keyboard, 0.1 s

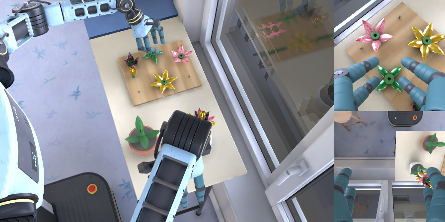R 35 807 234, 0 100 0, -32 0 95, 112, tips 19 -66 131, 19 66 131, -19 66 131, -19 -66 131. L -38 1179 827, 47 85 -23, -43 0 -90, 33, tips 19 26 130, 19 -23 130, -19 -23 130, -19 23 130. Base. Camera 1263, 0 90 43, 100 0 0

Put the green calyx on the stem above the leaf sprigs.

L> f10 thumb 0 4 1 index 0 -7 2 middle 0 -7 2 ring 0 7 2
